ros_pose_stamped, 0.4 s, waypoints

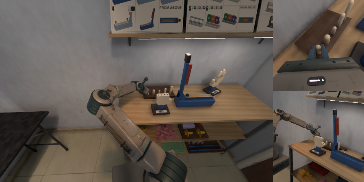R 678 -148 77, 38 -63 -68, -86 -51 -1, 18. Base. Camera 5 130 704, 73 -18 -66, -24 -97 0
pose: {position: {x: 0.6784, y: -0.1484, z: 0.0770}, orientation: {x: 0.796, y: -0.453, z: 0.350, w: 0.195}}
gripper: {position: 0.0177}
base: {forward: 0.0000, left: 0.0000, turn_left: 0.000}

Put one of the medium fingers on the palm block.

pose: {position: {x: 0.6781, y: -0.1485, z: 0.0998}, orientation: {x: 0.796, y: -0.453, z: 0.351, w: 0.195}}
gripper: {position: 0.0010}
base: {forward: -0.0001, left: 0.0000, turn_left: 0.000}
